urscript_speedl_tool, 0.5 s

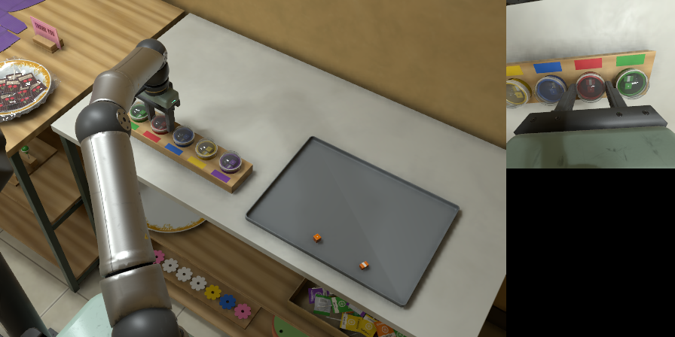R -234 1130 1093, 0 100 0, -81 0 58, 54. Base. Camera 1181, 1 77 64, 100 -1 0

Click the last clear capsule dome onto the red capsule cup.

speedl(in_tool([0.000, 0.000, -0.022, 0.00, 0.00, 0.00]), a=5)
rq_move(145)
set_base([0.000, 0.000, 0.000])
